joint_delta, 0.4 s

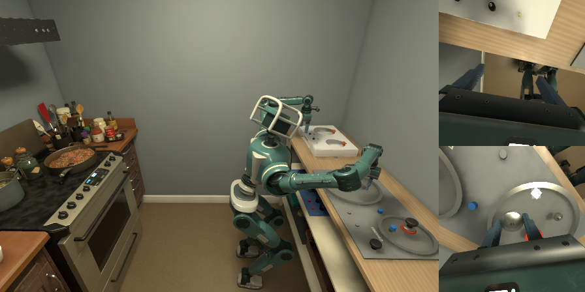R joints 125 37 -112 90 -62 91 -6, 480 -188 109, -1 0 -100, -81 58 1, 45. L joints 2 122 22 106 128 -100 26, 334 374 191, 0 0 -100, 0 -100 0, 110. Torso joints 266. Base. Camera -205 -1143 857, -5 88 -47, 100 4 -2

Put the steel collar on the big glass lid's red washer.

R469349517356528498508494 L500499500501500500500500 B500500500
